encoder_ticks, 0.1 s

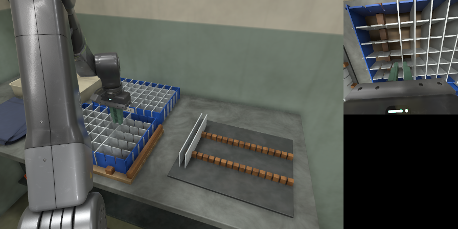R joints -31 41 87 0 51 31, 523 201 118, 2 1 -100, 0 100 1, 12. Torso joints 485. Base. Camera -76 -238 630, 78 29 -56, 35 -94 0
1697,2512,3042,2046,2627,2398,12,485,0,0,2048

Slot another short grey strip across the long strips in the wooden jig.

1739,2482,3024,2042,2681,2364,12,485,0,0,2048
